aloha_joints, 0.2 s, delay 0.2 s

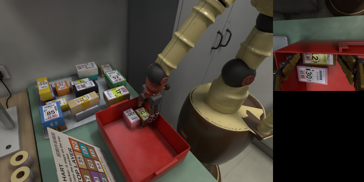R joints 6 -10 48 112 -25 31 3, 407 -97 73, 0 -22 -98, -21 95 -21, 92. Torso joints 156. Base. Camera 657 395 672, -28 -71 -65, -94 33 5
[0.099, -0.181, 0.833, 1.955, -0.429, 0.548, 0.056, 0.70, 0.156, 0.000, 0.000, 0.000]

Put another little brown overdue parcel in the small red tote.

[0.118, -0.177, 0.829, 1.951, -0.436, 0.550, 0.040, 0.48, 0.156, 0.000, 0.000, 0.000]
